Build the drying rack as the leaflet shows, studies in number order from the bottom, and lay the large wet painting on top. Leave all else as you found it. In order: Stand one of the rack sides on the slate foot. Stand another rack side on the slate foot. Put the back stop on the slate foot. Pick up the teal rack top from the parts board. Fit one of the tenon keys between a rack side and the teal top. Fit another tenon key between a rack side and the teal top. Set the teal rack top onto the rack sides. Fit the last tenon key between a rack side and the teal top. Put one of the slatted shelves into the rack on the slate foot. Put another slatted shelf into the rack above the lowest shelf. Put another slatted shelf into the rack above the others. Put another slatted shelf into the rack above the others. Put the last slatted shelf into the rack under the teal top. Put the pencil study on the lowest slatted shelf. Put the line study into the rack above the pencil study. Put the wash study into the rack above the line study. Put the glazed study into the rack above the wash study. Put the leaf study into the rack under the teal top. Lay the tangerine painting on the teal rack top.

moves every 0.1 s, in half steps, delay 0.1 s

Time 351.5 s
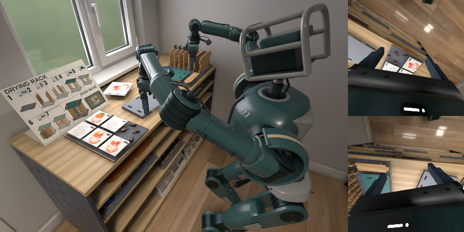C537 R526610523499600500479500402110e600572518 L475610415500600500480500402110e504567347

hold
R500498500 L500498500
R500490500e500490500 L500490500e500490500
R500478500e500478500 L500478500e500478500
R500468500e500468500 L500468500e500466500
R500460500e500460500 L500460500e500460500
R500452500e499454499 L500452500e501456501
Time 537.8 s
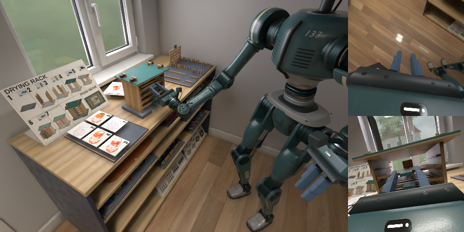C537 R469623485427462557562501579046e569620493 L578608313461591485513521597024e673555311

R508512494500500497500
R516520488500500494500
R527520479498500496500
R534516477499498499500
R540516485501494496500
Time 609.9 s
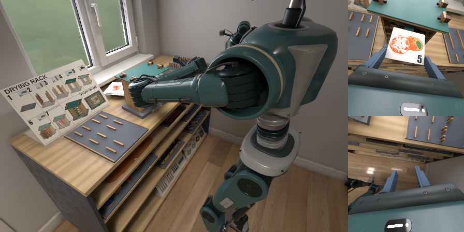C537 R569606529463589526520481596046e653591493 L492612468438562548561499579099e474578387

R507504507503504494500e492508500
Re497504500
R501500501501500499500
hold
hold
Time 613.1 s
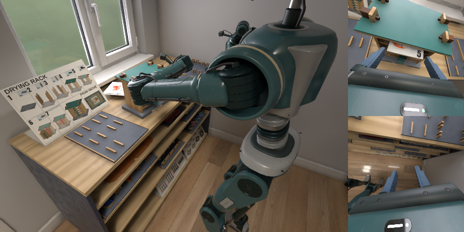C537 R570607530468590528521478595046e651593493 L476613479437560549559496581106e474577387

L510504492560466487500
L504506498571466484500
L500508500578468482500e523560480
L499508499580470481500e526558480
L501508501578476479500e530556482
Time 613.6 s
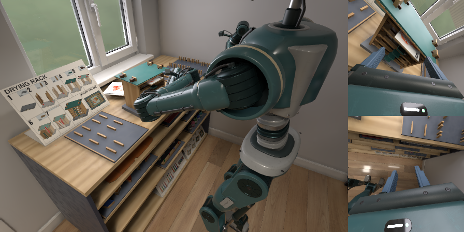C537 R570607530468590528521478595046e651593493 L479614477427537558529440575106e479591382

L503508500578482479500e532554480
L501506499573486482500e530544482
L501504499564490483500
L501504499553494486500
L501504499539498490500
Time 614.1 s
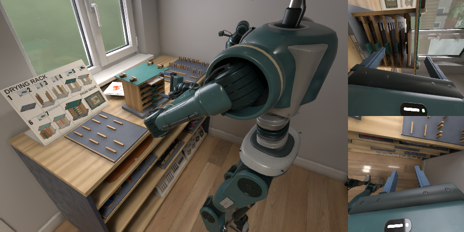C537 R570607530468590528521478595046e651593493 L480616477421509561506403522106e487604378

L500502500525500493500
L500500500515500495500
hold
L500500500503500500500
hold
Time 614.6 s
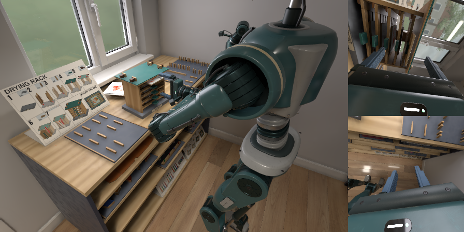C537 R570607530468590528521478595046e651593493 L480617477421500561500400500106e490608377

hold
L500500500500500500460
L500500500500500500460
L500500500500500500460
L500500500500500500460
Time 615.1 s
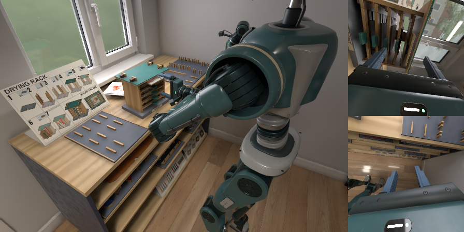C537 R570607530468590528521478595046e651593493 L480617477421500561500400499099e490608377

L500500500500500500460
L500500500500500500460
L500500500500500500460
L500500500500500500460
hold
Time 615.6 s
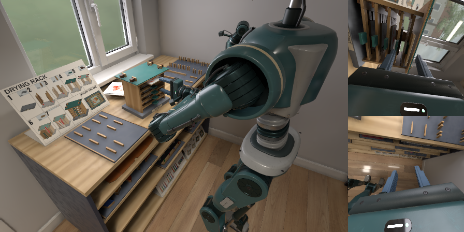C537 R570607530468590528521478595046e651593493 L480617477421500562500400499054e490608377

hold
hold
hold
hold
L497500503
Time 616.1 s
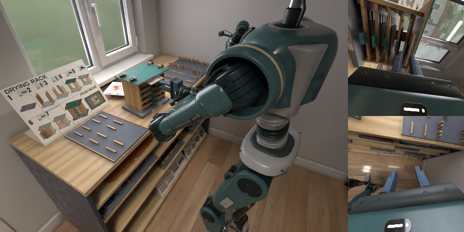C537 R570607530468590528521478595046e651593493 L480617477421500562500400499018e490608377

L493500505
L486498509
L482498514
L478500518
L474500520
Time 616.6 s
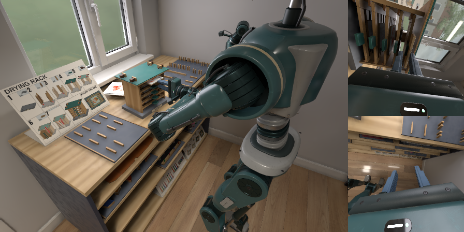C537 R570607530468590528521478595046e651593493 L477616479421500561500400499018e489607377

L473500521
L473500521
L474500522e495486517
L473500521
L474500520
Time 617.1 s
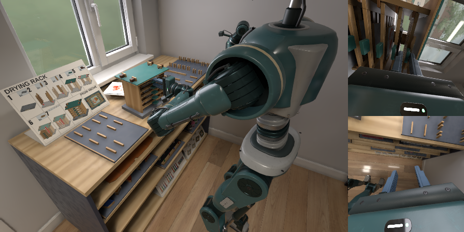C537 R570607530468590528521478595046e651593493 L469616485421499561500400499018e489604381

L477500517
L484500512
L492498509
L497498503
L506498497
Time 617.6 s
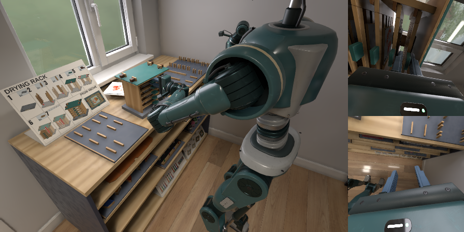C537 R570607530468590528521478595046e651593493 L465616488421500561500400499018e488603383

L512498489
L520498483
L527498479
L531500474
L531500474
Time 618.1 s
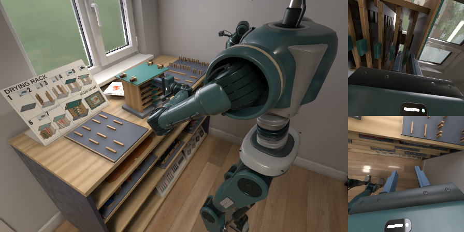C537 R570607530468590528521478595046e651593493 L469616485421500562500400499018e488604381

L530500476
L522500482e500504494
L515500489
hold
L501502499
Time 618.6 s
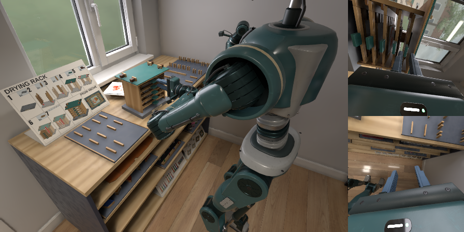C537 R570607530468590528521478595046e651593493 L476616480421500562500400499018e488606378

hold
hold
R499504501503492500503 L504498493499498499500
R496508507508480497500 L506498481498496496500
R494514516517464494500 L502496462502494489500
R491520522524450492500 L494492444503490481500
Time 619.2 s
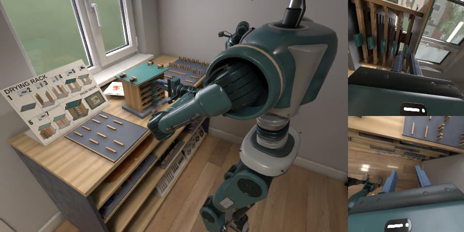C537 R570608530467590528515476596049e651593493 L477616478420501560498400500018e489607377

R488524525532436489500 L481486420504482471500
R487526529539430487500 L464482405505476462500e482502443
R486526533545430487500 L454482396505472456500e479498440
R486528533549430488500 L449482392503468455500e482496443
R486528530550432489500 L449484389499468453500e483494444
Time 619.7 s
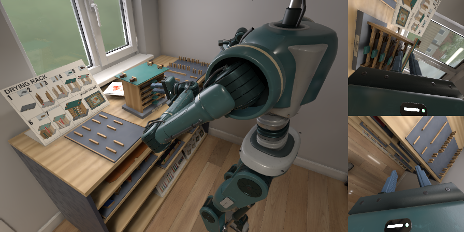C537 R566614538459584534460449576049e656590492 L470612456415523547471405493018e485608364

R486524530552434488500 L452484389495470452500e485490446
R486522528553436486500 L456486387492472449500e485486446
R486522528553436486500 L460488386491474451500
R487522526553436486500e514470505 L465490387489478452500
R488520525554438485500e512458514 L465492387491482451500
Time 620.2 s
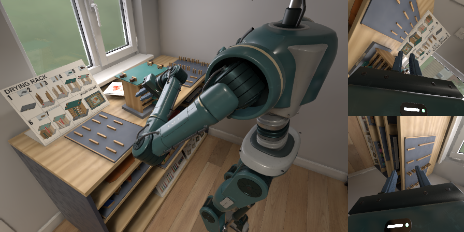C537 R563620545446573542426435517049e661586490 L459608429422557526438423484018e481605348

R488520525557440484500 L465496387496486453500e493472413
R487520523559442483500 L466498388505488459500e490442380
R488520525563444481500 L465502393511490464500e497414354
R488520525566448481500 L465504398517490469500e521412355
R490520523564452483500 L469504412519490474500
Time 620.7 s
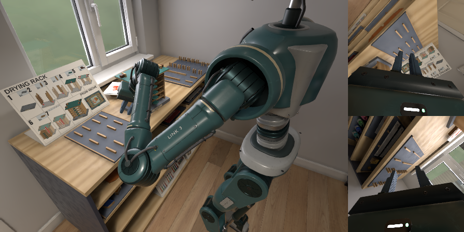C537 R559627552431558543431464438049e661574495 L449607396452586517414456475018e479592320

R490518523564454483500 L474500428516492479500e544452410
R488518525567456483500 L479500443513492485500e541480443
R486520525570456485500 L482502454509494490500e535502464
R487522523569456487500 L487502467507494493500e525510482
R487522523569458487500 L492500479
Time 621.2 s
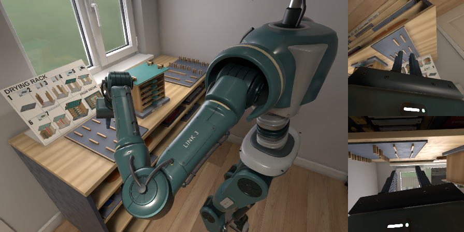C537 R556632559420543542464523410049e656574499 L443607378466590526410476464018e489582298

R487524523570458485500 L495500490501498499500
R487526523573460485500 L498500496
R487522523573464485500
R488522522573470485500
R490520520566476487500
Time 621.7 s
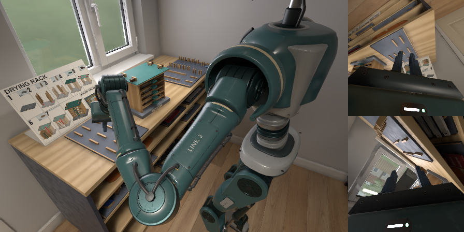C537 R553637564411530534499575434049e647583501 L442607375467590528410479461018e492583297

R491518519559480489500
R494514516548484492500
R495510512536488493500
R496506507524494495500
R497504506515498498500
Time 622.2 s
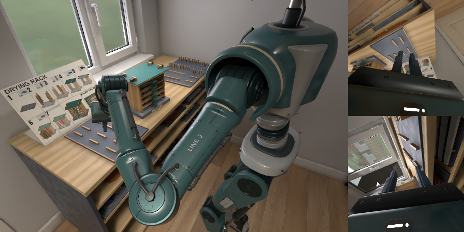C537 R550642569407521529518597486049e639593500 L442607375467590527410479461018e492583297

hold
R500500500501500499500
R500500500
R500500500500500500500
R500500500
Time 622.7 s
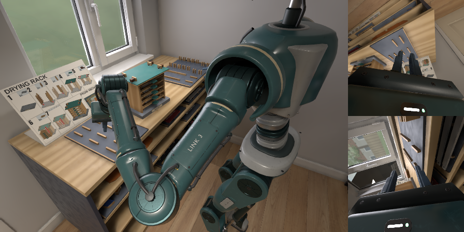C537 R550643570407521530520598494049e638594500 L442607375467590527410479461018e492583297

hold
B503500506
B510500519
B519499534
B527498548
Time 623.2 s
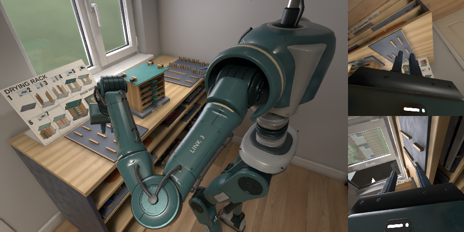C537 R545643570406520528520598494049e634594502 L441607373466590527411478459018e492583296

B532498559
B536499567
B539499571
B540499573
B539499571
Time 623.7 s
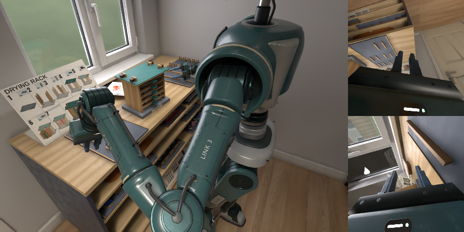C537 R491643568402521506520598499049e593594521 L434607352461590519422479441018e501583288

B536499566
B532499559
B525499548
B519499535
B511500520
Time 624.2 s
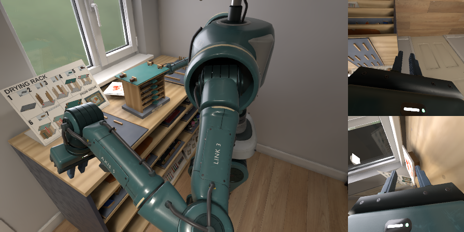C537 R434643551404521482520598504049e548594531 L432607328458590509439479423018e512583283

hold
hold
hold
hold
hold
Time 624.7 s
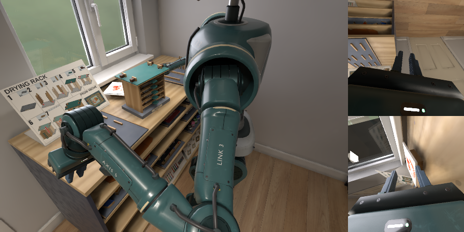C537 R430643549404521480520598504049e541594531 L432607326457590508441479422018e514583282

hold
hold
R497506500
R494512497
R487518496
R481520497
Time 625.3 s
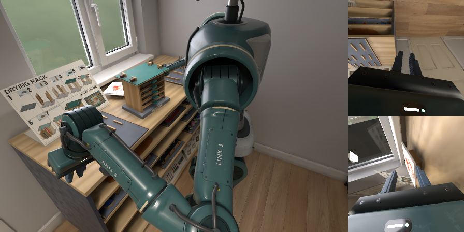C537 R429644548404521480520598504049e540595530 L432607326458590507441479422018e514583282

R477520495
R473516494
R473510494501502501500
R477504495
R483500498500500500500
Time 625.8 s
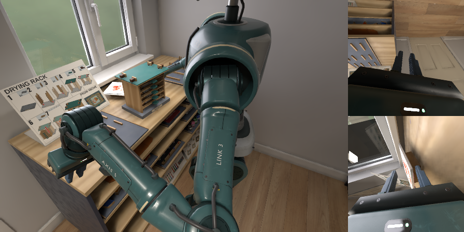C537 R422649547404520481520598504049e532599526 L432607326458590507441479422018e514583282

R490500499
R494500497
hold
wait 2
R500500500500500500460
R500500500500500500460
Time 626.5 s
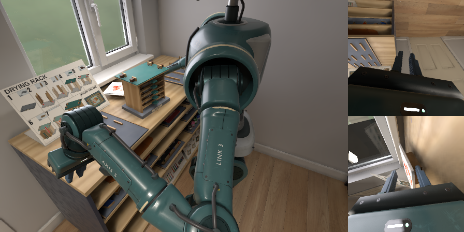C537 R420649547404520480520598504049e529599525 L432607326458590507441479422018e514583282

R500500500500500500460
R500500500500500500463
hold
hold
hold
